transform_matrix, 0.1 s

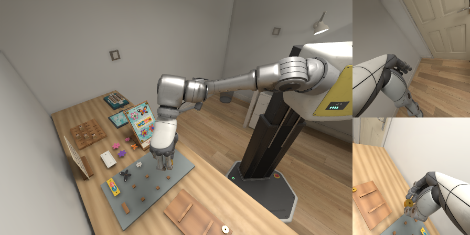R 303 -710 303, 0 0 -100, 94 -34 0, 18, tips 16 33 134, 26 67 135, 7 67 135, -11 47 60. L 593 355 474, 0 0 -100, -100 0 0, 104, tips 9 10 133, 25 -112 135, 7 -113 135, -11 -113 131. Base. Camera 587 -680 712, -78 0 -63, 4 100 -4
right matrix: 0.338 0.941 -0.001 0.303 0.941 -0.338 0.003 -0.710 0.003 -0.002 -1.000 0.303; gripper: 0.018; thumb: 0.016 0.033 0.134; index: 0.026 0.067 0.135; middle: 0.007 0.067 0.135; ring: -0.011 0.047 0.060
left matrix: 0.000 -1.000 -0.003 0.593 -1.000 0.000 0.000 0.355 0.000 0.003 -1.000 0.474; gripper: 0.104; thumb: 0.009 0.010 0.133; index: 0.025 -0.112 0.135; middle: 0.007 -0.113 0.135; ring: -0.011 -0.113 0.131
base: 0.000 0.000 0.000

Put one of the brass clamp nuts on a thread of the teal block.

right matrix: 0.338 0.941 -0.001 0.303 0.941 -0.338 0.003 -0.709 0.003 -0.002 -1.000 0.303; gripper: 0.003; thumb: 0.016 0.038 0.133; index: 0.025 0.063 0.134; middle: 0.007 0.065 0.134
left matrix: 0.000 -1.000 -0.002 0.593 -1.000 0.000 -0.001 0.356 0.001 0.002 -1.000 0.474
base: -0.001 -0.002 -0.002
